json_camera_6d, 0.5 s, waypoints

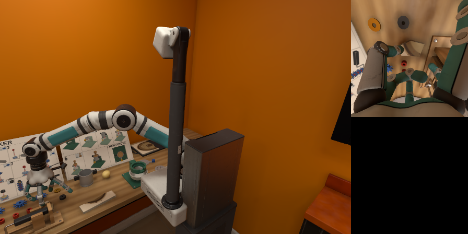R -621 366 925, -6 94 33, -20 32 -93, 74, tips 0 -34 146, 112 -37 129, 35 48 147, -24 33 147, 20 7 93. Base. Camera 767, 5 -94 -34
{"arm": {"position": [-0.621, 0.366, 0.925], "rotation": [0.979, 0.121, -0.167, -0.197, 0.317, -0.928], "gripper": 0.074, "thumb": [0.000, -0.034, 0.146], "index": [0.112, -0.037, 0.129], "middle": [0.035, 0.048, 0.147], "ring": [-0.024, 0.033, 0.147], "little": [0.020, 0.007, 0.093]}, "base": [0.000, 0.000, 0.000]}

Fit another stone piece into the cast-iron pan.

{"arm": {"position": [-0.627, 0.425, 0.948], "rotation": [0.974, 0.123, -0.193, -0.223, 0.317, -0.922], "gripper": 0.073, "thumb": [0.000, -0.035, 0.147], "index": [0.112, -0.037, 0.129], "middle": [0.035, 0.048, 0.147], "ring": [-0.025, 0.033, 0.147], "little": [0.020, 0.007, 0.093]}, "base": [0.000, 0.000, 0.000]}
